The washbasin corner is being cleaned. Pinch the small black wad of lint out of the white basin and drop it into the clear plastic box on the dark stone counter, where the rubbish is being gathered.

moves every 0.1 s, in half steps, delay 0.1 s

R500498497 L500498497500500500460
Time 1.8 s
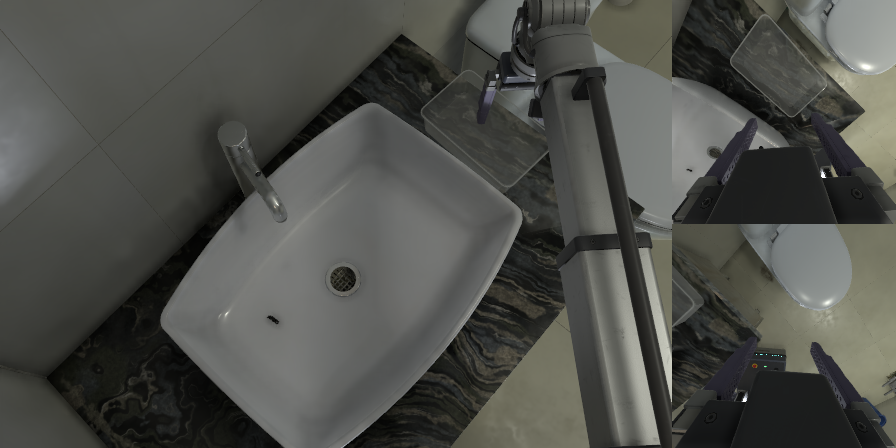C570 R645725377500600500600500503080e645662352 L560725374500600500600500503080e560662349

L490498493503496500460
L475496482507490502460
L456496467513484502500
L438494454518478502500
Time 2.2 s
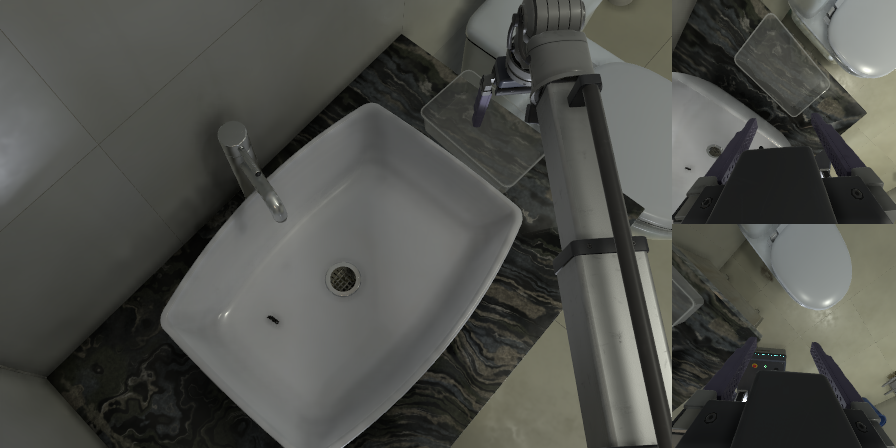C570 R645725377500600500600500503080e645662352 L554725371499600505600500510068e558662344

L424492445523472504463
L414490441524468505500
L411488438525466506500
R500498500 L409486438524466508500
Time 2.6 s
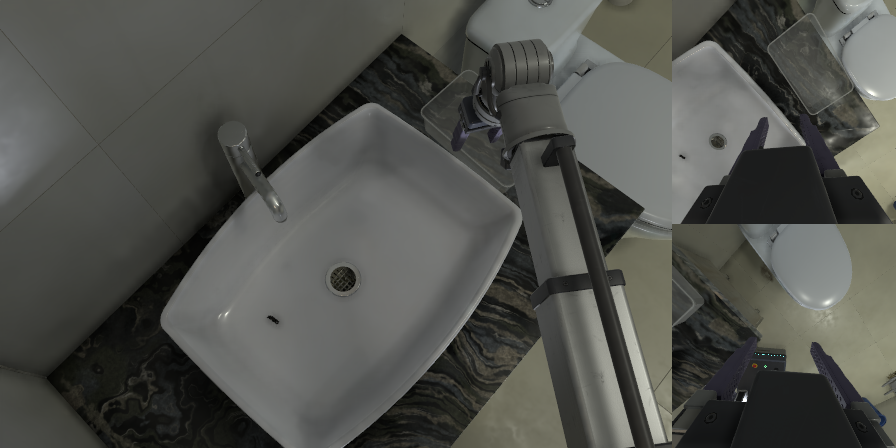C570 R645725377500600500600500503080e646662352 L540724361495598518596500528037e547662325

L410484436525466509500
L409480435524466511500
L412478435524464513500
L409476435522464515500
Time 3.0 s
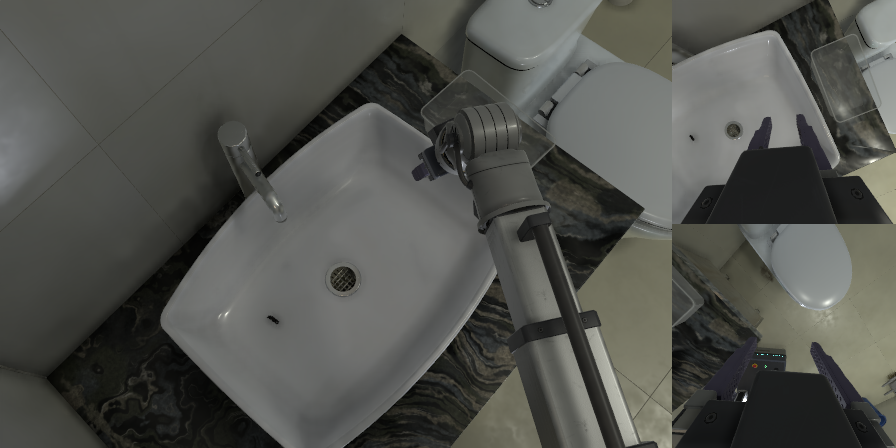C570 R645725377500600500600500503080e646662352 L523721349483594531587500549036e539662306

L410474436522466515500
L410472436521466516500
L411470438519466518500
L410468436518464519500
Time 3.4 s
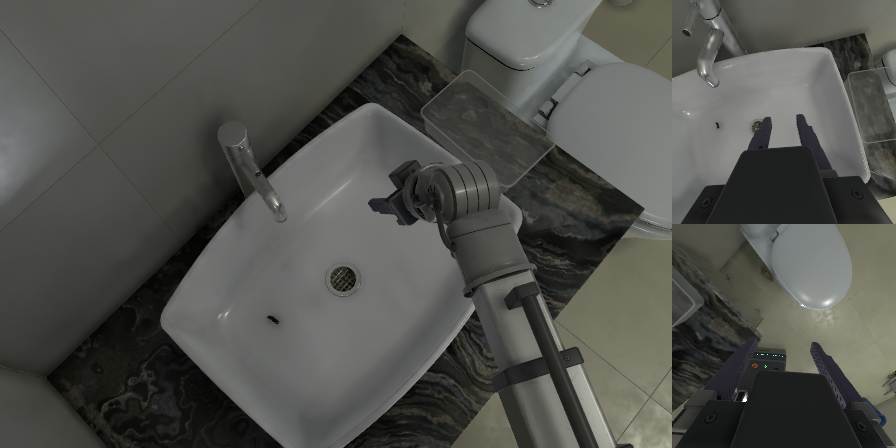C570 R645725377500600500600500503080e646662352 L506716338466586537574500567036e535662290

L410466436519466520500
L412462435518466522500
L412460435515466522500
L412460435515464522500
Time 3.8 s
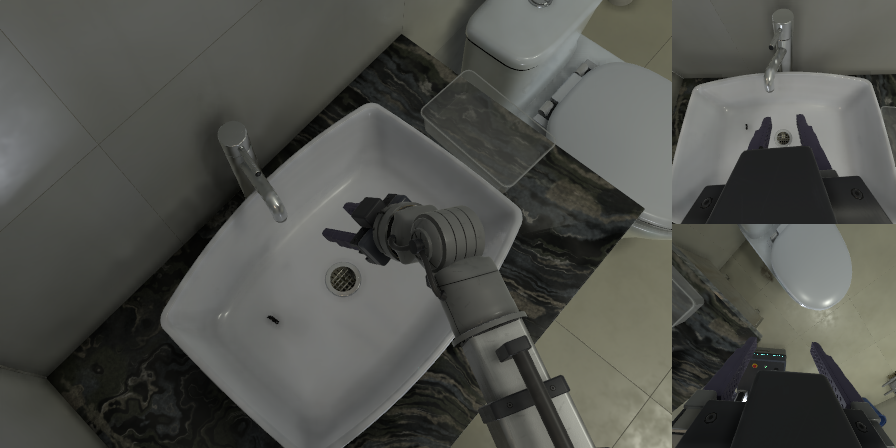C570 R645725377500600500600500503080e645662352 L489710326447576537557500582036e531662279

L413458436513464523500
L413456436512466524500
L418456439509468524500
L424458445508470523500
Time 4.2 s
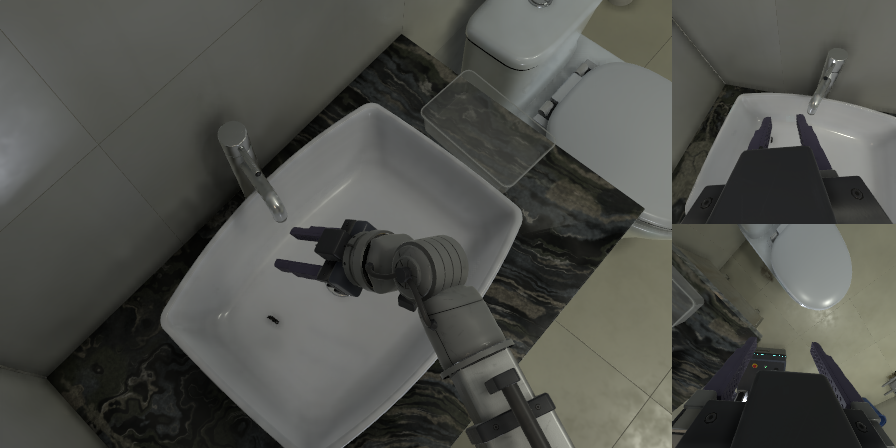C570 R645725377500600500600500503080e645662352 L471702313428563528536500593036e527662273

L439464456505474517500
L454472466504482513500
L474482478503488509500
hold
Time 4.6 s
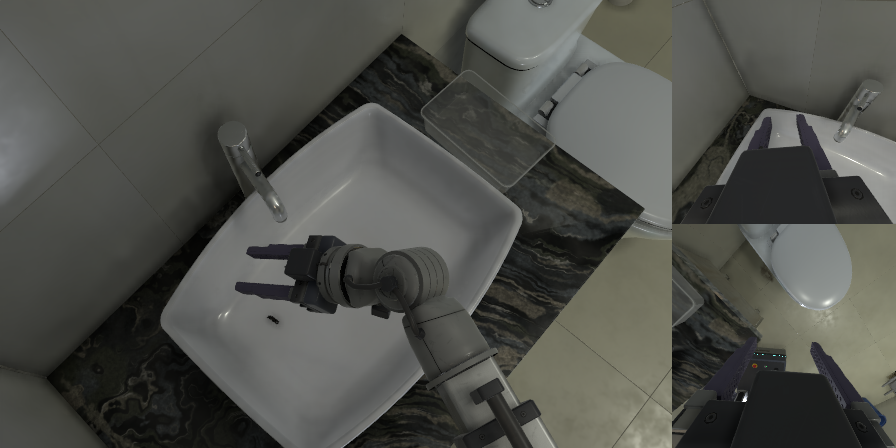C570 R645725377500600500600500503080e645662352 L463698307420556521525500597036e524662272

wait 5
L501496499
hold
hold
hold
R501500499 L501500499
R501506499e500508500 L501508499e500508500
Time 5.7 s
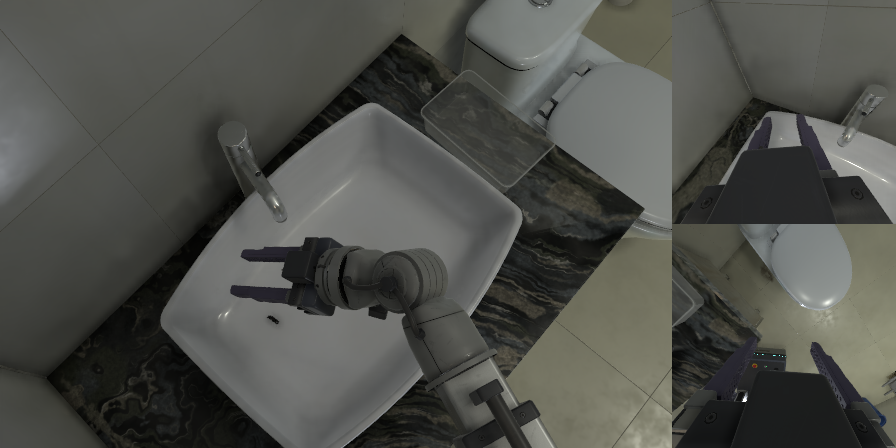C570 R645725377500600500600500503080e645662352 L463698307420556520525500597036e524662272

R501518499e500520500 L500518500e500520500
R500530500e500532500 L500530500e500532500
R500540500e500542500 L499540499e500542500
R500548500e500546500 L500548497e499546499
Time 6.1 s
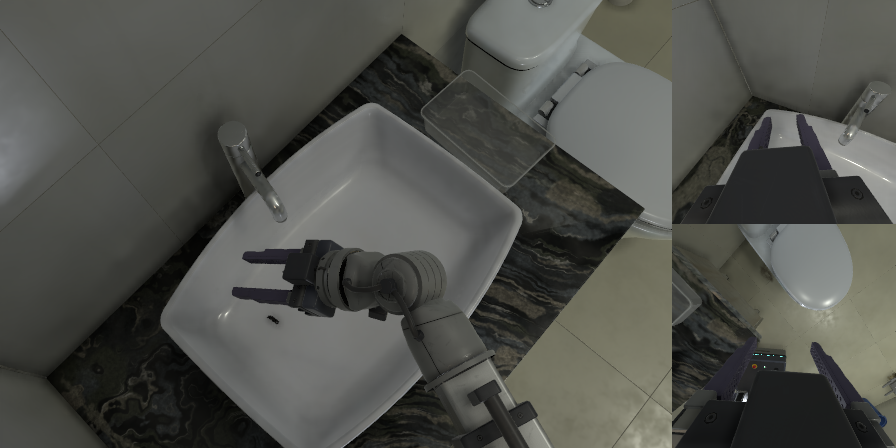C570 R645729377500600500600500503080e646668352 L463702307420556520525500597036e524668272

R500558497e499550499 L501558499e497550500
R500564497e499552499 L501562499e496552501
R501564499e500552500 L500562500e496552501
R500562500e500550500 L500556500e497550500
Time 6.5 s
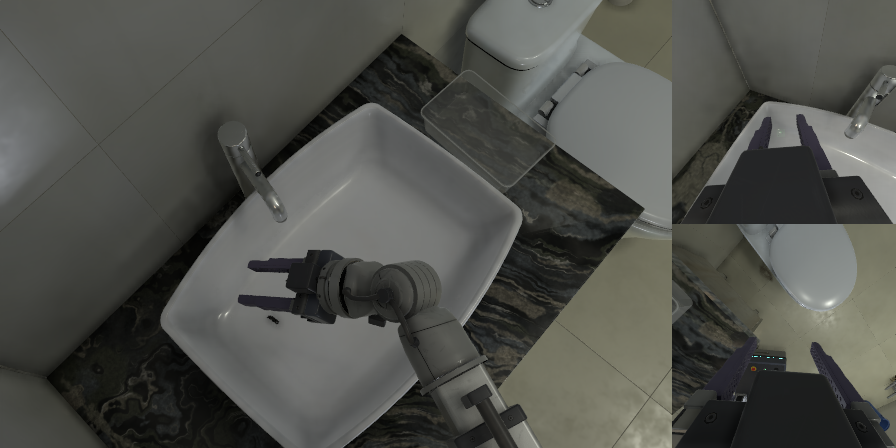C570 R645739377500600500600500503080e645677352 L463712307421558520525500597036e524677272

R500560500e500550500 L501552499e500550500
R500564500e500550500 L501554499e500550500
R501564499e500550500 L501556499e500550500
R501562499e500552500 L500556500e499552501
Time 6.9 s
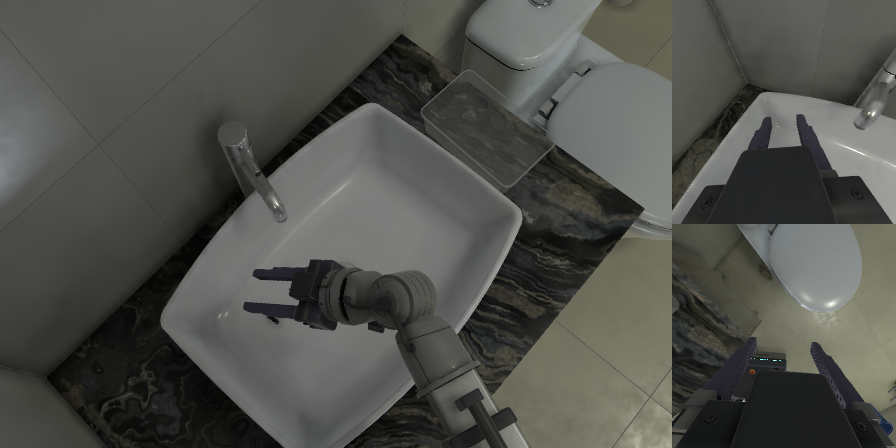C570 R645750377500600500600500503080e645687352 L463724307421558520525500597036e524687272

R501562499e500550500 L500554500e500550500
R500562500e500550500 L501554499e500550500
R500562500e500550500 L501554499e500550500
R500564500e500552500 L501556499e499552499
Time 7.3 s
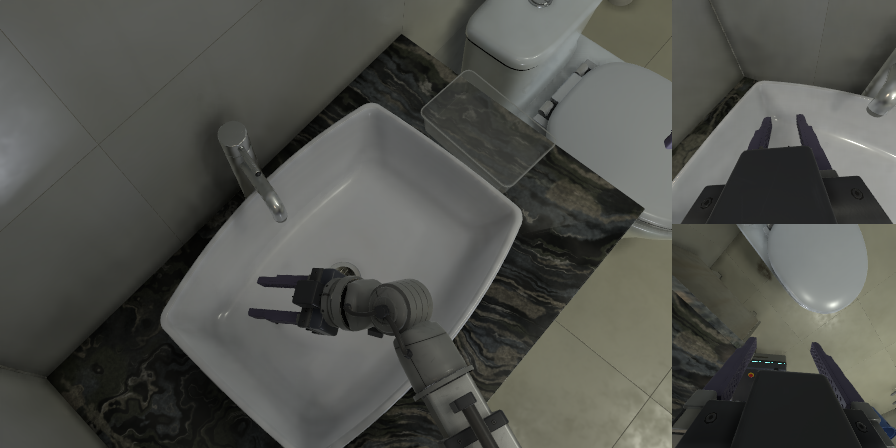C570 R645759377500600500600500503080e645697352 L463732307421558520525500597036e524697272

R501562499e500550500 L500554500e499550501
R501564499e500552500 L499556499e497552500
R501562499e500550500 L500554500e499550499
R500562500e500550500 L501554499e500550500
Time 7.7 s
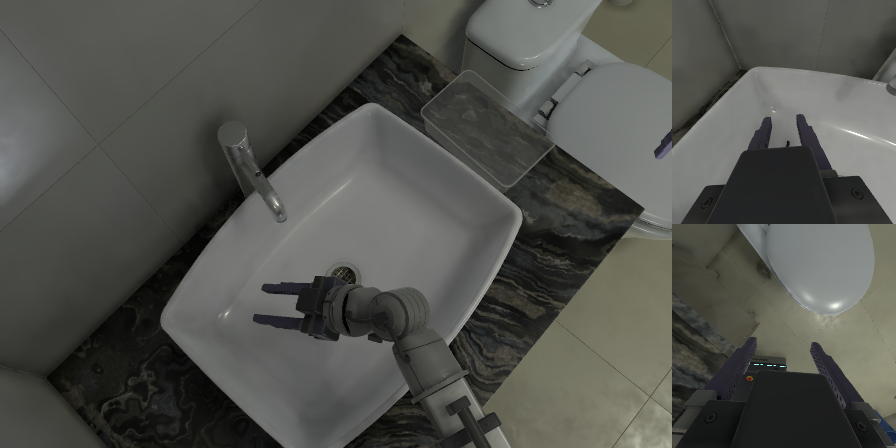C570 R645769377500600500600500503080e646707352 L463743307421558520525500597036e523707272

R500562500e500550500 L501554499e500550500
R500562500e500552500 L501554499e500552500
R500560497e499550499 L500552500e500550500
R500556497e499550499 L500548500e501550499
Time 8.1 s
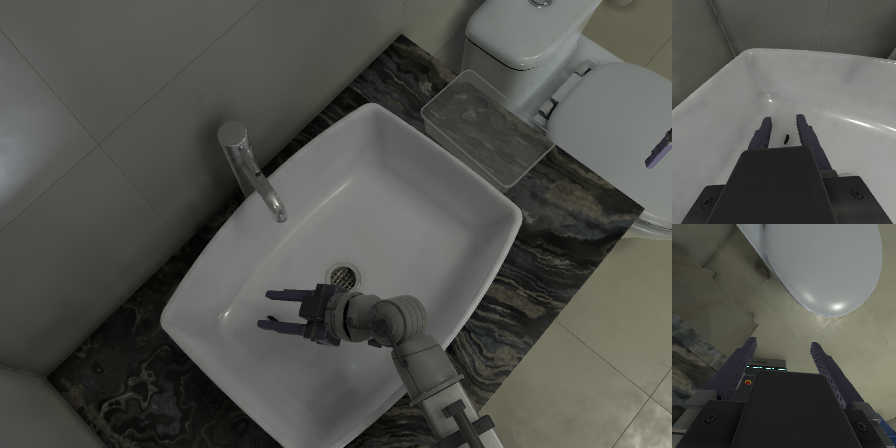C570 R645779377500600500600500503080e646717352 L463752307421558520525500597036e524717272

R501546499e500548500 L500540500e503548497
R500534500e500536500 L501528499e503536497
R500516500e500520500 L501514499e501520499
hold
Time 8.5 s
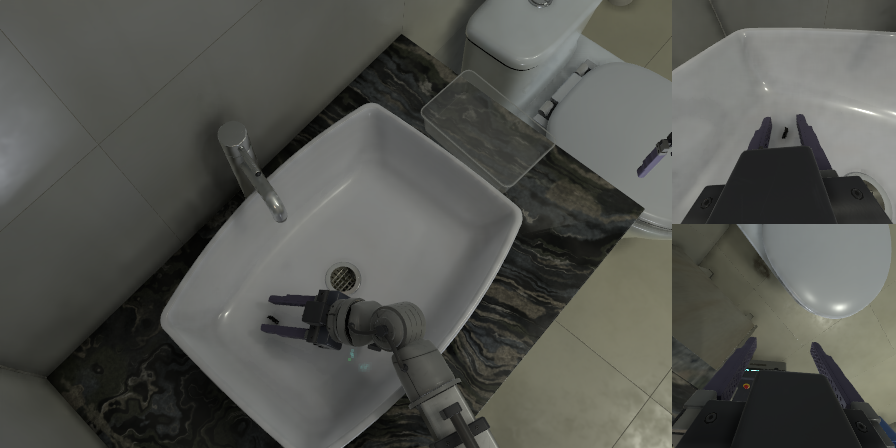C570 R645787377500600500600500503080e645725352 L463760307420556520525500597036e524725272

hold
L500508497499500496500
L500518497498500489500
L500528497496500484500
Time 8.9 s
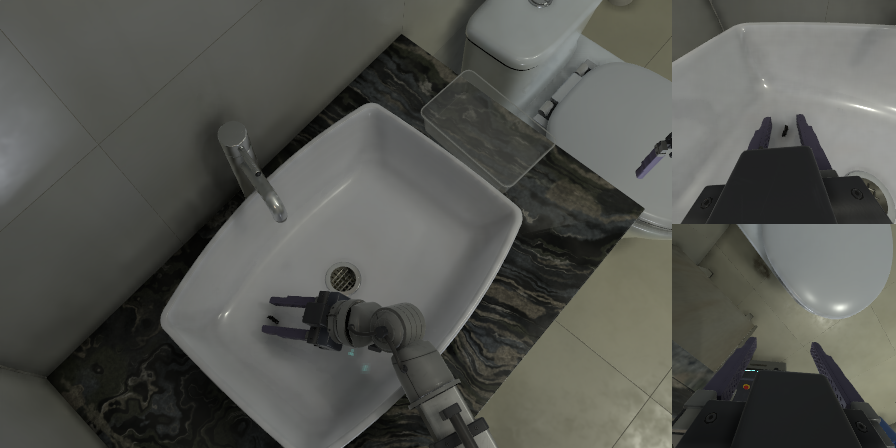C570 R645787377500600500600500503080e645725352 L463761307421559520525500597036e523725272

L500530497495500483500
L501528499495500483500
L501524499498500486500
L501516499498500489500
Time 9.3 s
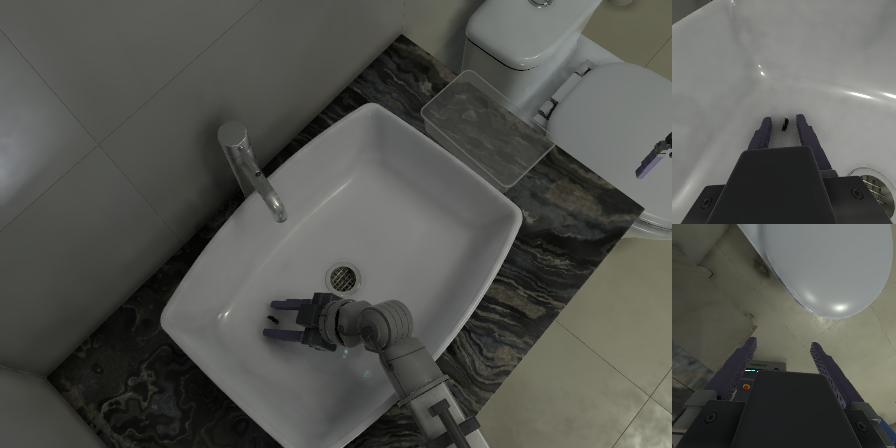C570 R645787377500600500600500503080e645725352 L463767306428567518525500597036e520725273

L500510497499500493500
L501512499499500493464
R499502501
hold
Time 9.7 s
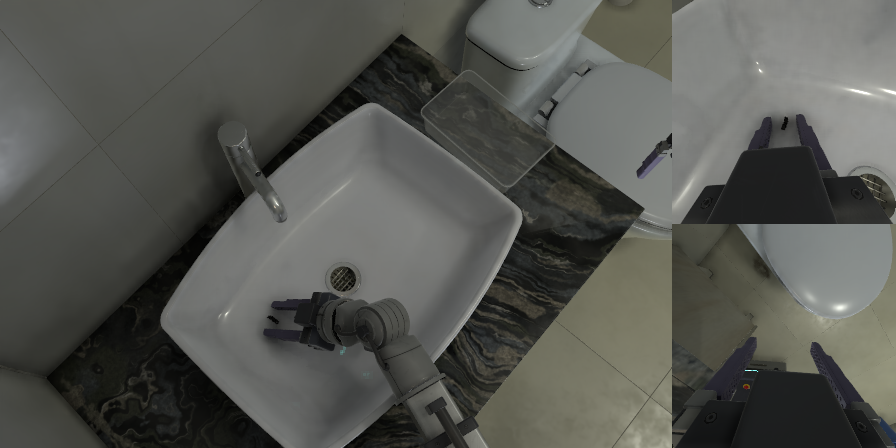C570 R645787377500600500600500503080e645724352 L463767306429568518526502597036e519724274

hold
hold
hold
L504510513504500493500
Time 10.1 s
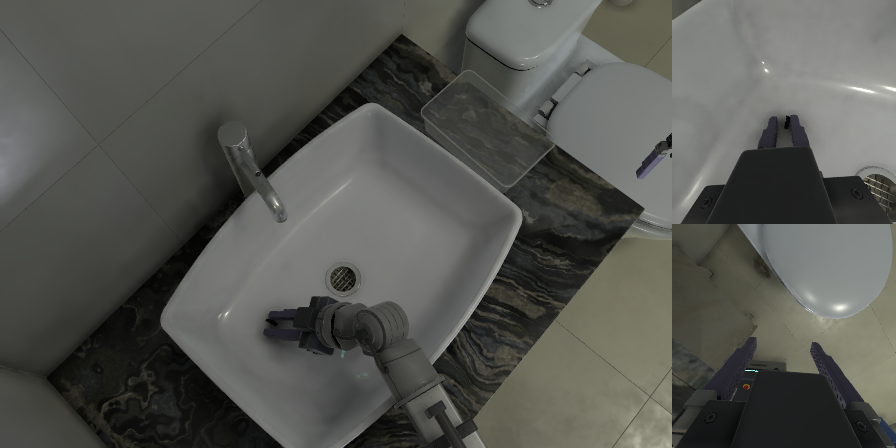C570 R645787376500600500600500503080e645725352 L462767303428568516524503597010e519725272

R500504503
hold
hold
hold
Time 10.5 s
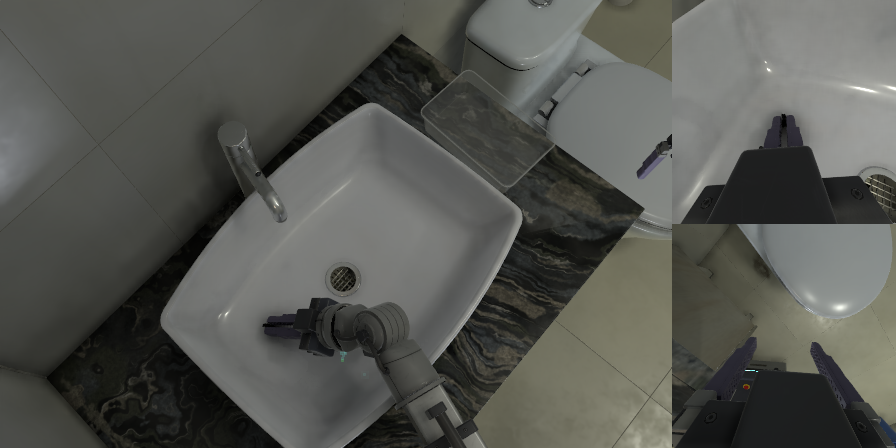C570 R645787376500600500600500503080e645725352 L462767304428568515524503597007e519725273

hold
R500498503 L505506520
R500488503e500486500 L505496520e494486505
R500470503e500468500 L505478520e496468504
R499450501e500456500 L500456508e494456500
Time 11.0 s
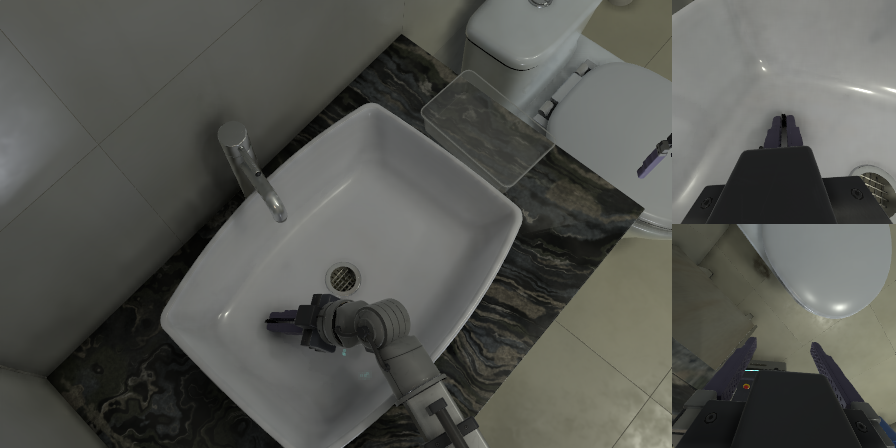C570 R645785377500600500600500503080e646722352 L463766307430570517525501597007e519722274

R500432497e500446500 L499434499e503446497
R501432499e500446500 L500430497e506446497
R501434499e500448500 L501436499e506448497
R500434500e500448500 L501438499e504448499
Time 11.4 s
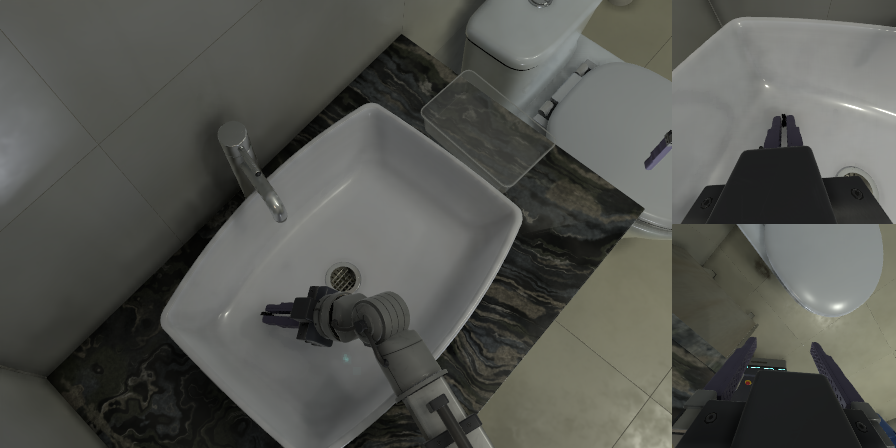C570 R645775377500600500600500503080e646712352 L463755306429569518525500597007e519712273

R500434500e500448500 L501440499e501448499
R500434500e500448500 L500440500e501448499
R501440499e500450500 L500446500e499450501
R501454499e500456500 L500460500e496456501
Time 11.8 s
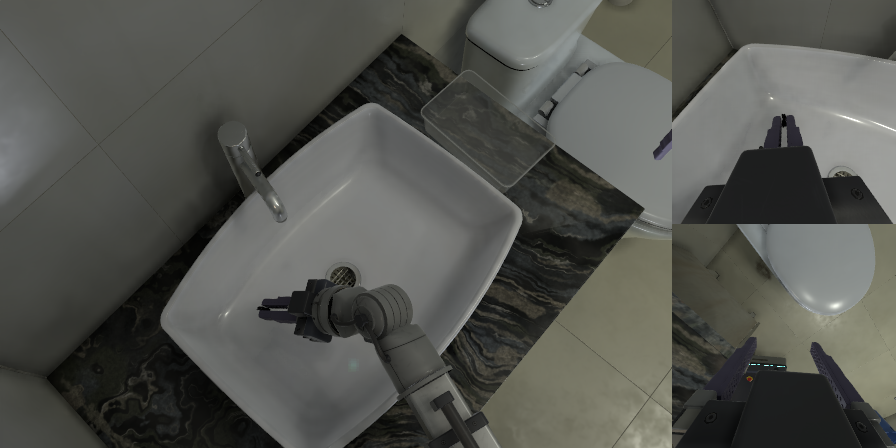C570 R645765377500600500600500503080e645702352 L463745306430569518525500597007e519702273

hold
hold
hold
hold
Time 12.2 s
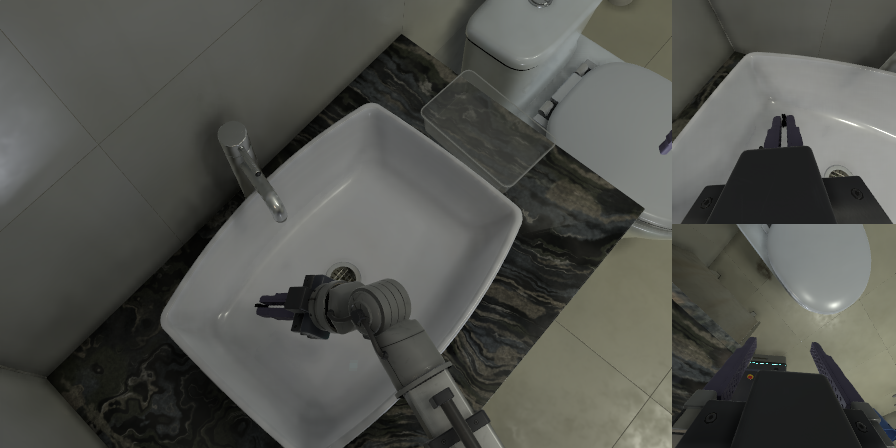C570 R645762377500600500600500503080e646699352 L463743306431570518525500597007e518699274

hold
L517490512501504504500
L533484527503508509500
L557476546504512513500
L570472560505516514500
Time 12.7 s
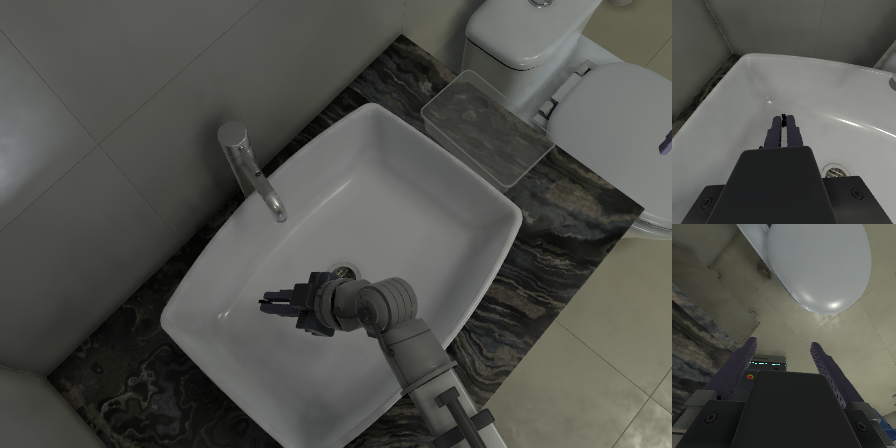C570 R645762377500600500600500503080e646699352 L467741309429567520528500596007e524699275

L585470573507518516500
L592472581507522513500
L595476584505522511500
L595478584504522510500
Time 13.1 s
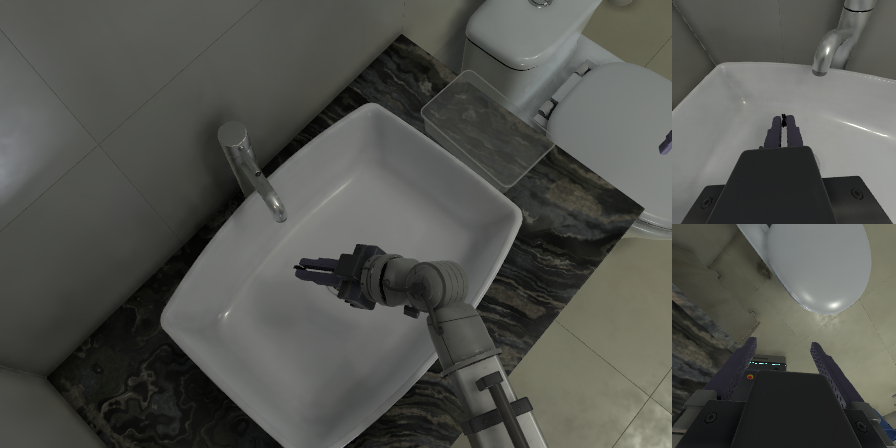C570 R645762377500600500600500503080e645699352 L482737323426560532539500592007e538699281

L596480585505522509500
L598484587505524506500
L596488585504524504500
L596490585503524503500
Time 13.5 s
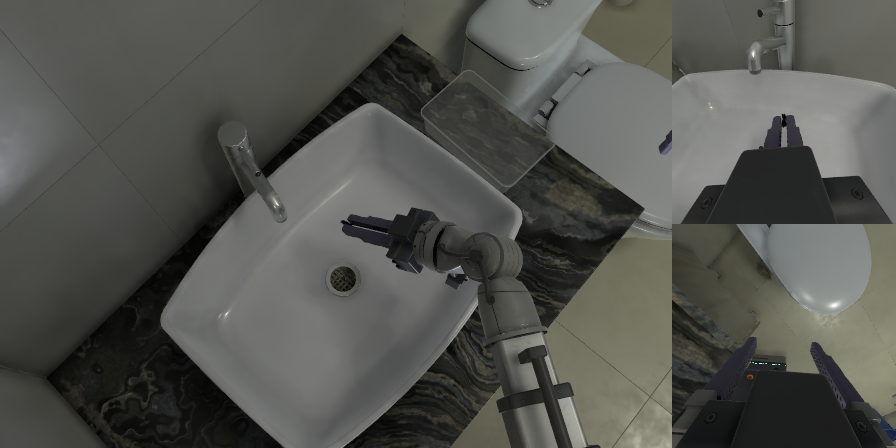C570 R645762377500600500600500503080e646699352 L501734340429555544552500585007e551699289

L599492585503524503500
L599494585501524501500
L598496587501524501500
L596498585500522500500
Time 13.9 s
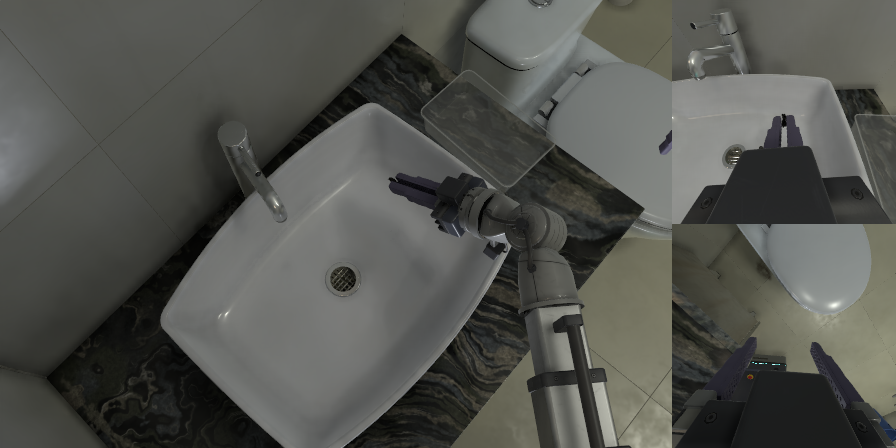C570 R645762377500600500600500503080e646699352 L519732356435553555564500576007e562699298

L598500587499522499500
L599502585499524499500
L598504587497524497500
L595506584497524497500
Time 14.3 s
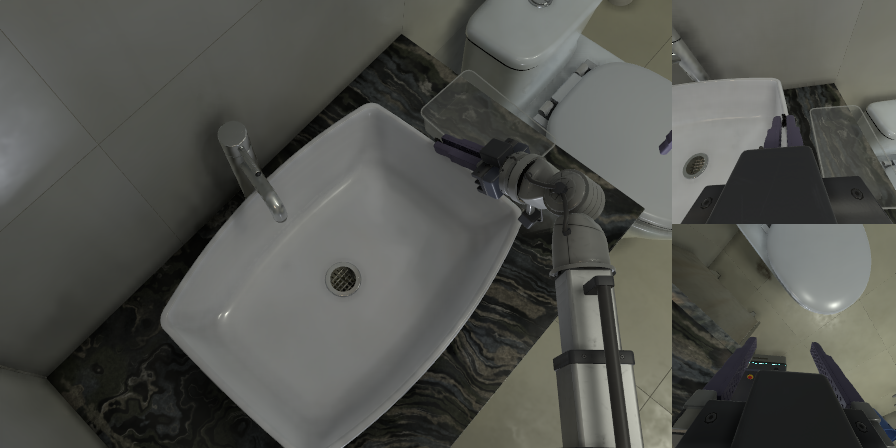C570 R645762377500600500600500503080e646699352 L538733372444554563575500566000e573699309

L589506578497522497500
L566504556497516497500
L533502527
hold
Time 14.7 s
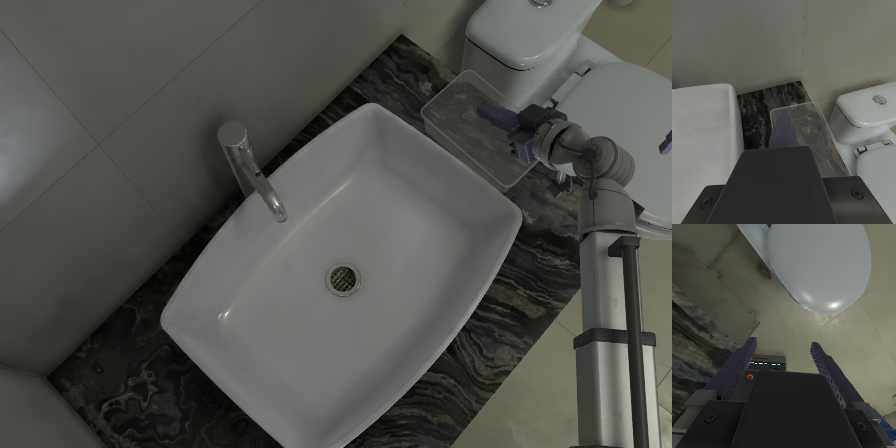C570 R645762377500600500600500503080e646699352 L553734386453556568582501557000e580699318

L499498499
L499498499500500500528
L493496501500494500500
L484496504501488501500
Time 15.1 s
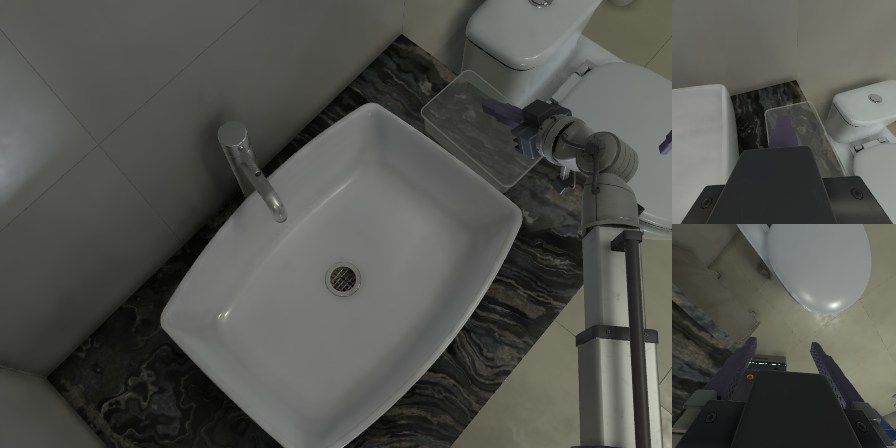C570 R645762377500600500600500503080e646699352 L553734386453556568583500556000e580699319

L470496509500478503500
L460496513500472503500
L451496518498466504500
L447494520498462504500
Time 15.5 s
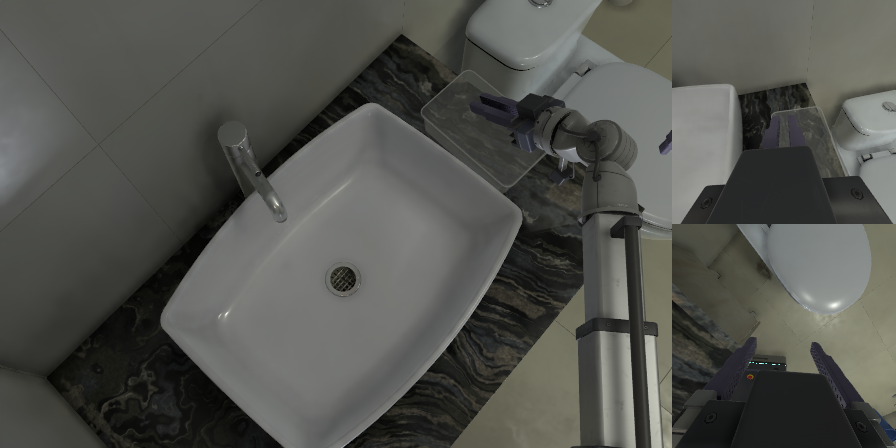C570 R645762377500600500600500503080e646699352 L546734388441556559571502570025e580699327

L446494518498460504500
L444494517500460503500
L444494517497460503500
L443494518497460503500
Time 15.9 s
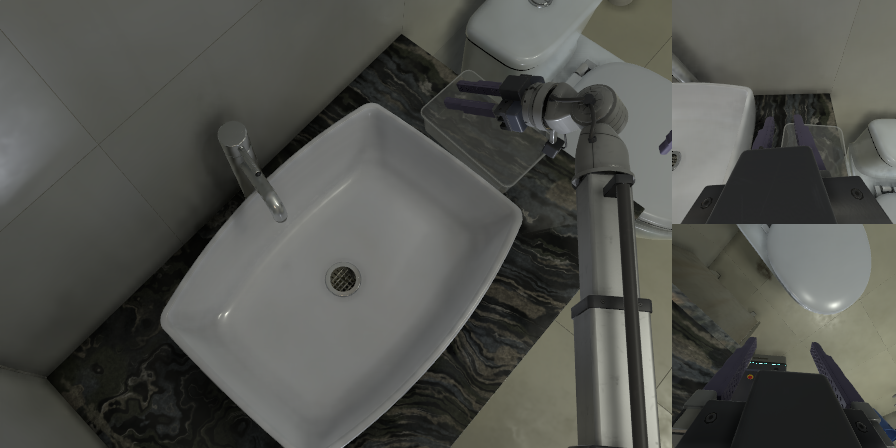C570 R645762377500600500600500503080e646699352 L537734392429555544554503584028e579699341

L444494519497460503500
L446494518497460503500
L446494518497460503500
L444494517497460503500
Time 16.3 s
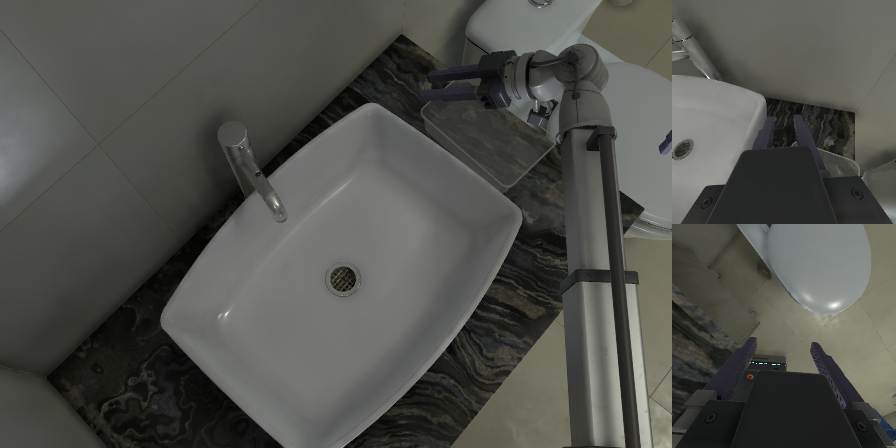C570 R645762377500600500600500503080e646699352 L527733395419554522530506595028e575699359

L449494515497464503500
L456494514499466501500
L466494510499474501500
L474496508499480501500
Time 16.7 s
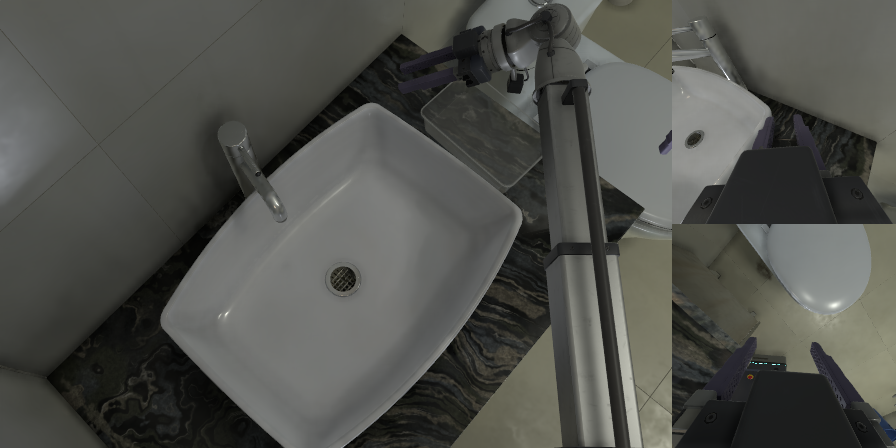C570 R645762377500600500600500503080e646699352 L517733399415553502507508599028e569699374

L484496504499488501500
L490496501500494500500
hold
hold
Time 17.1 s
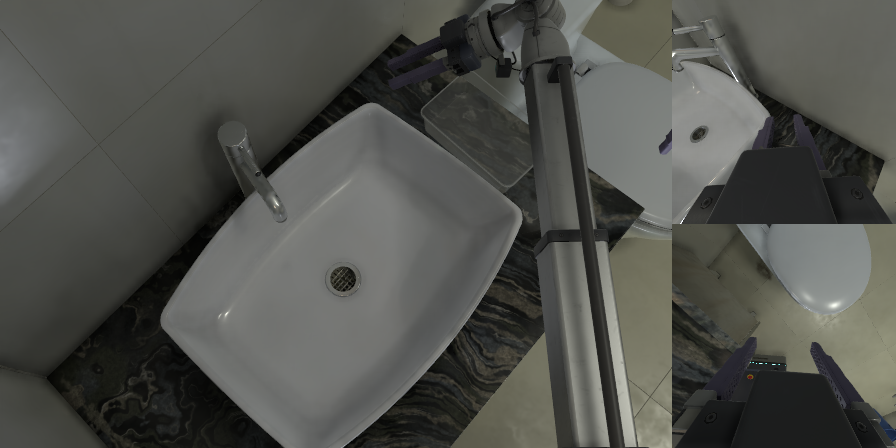C570 R645762377500600500600500503080e646699352 L514733400415553495500509600028e567699378

L499496499500500500500
hold
hold
hold
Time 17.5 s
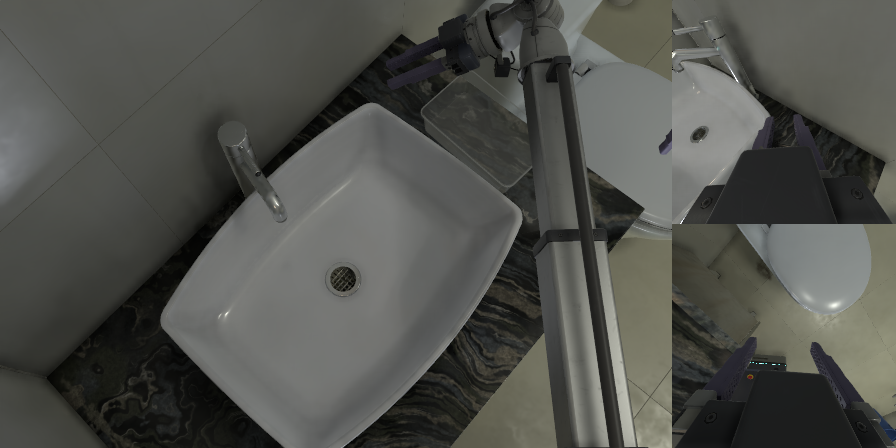C570 R645762377500600500600500503080e646699352 L514733400415553495499509600028e567699378

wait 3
R500500497 L500498497
R500508497e500512500 L500508497e500512500
R500524497e500526500 L500524497e500526500
R500540500e500540500 L500540497e499540501
R500554500e500550500 L499554499e497550503
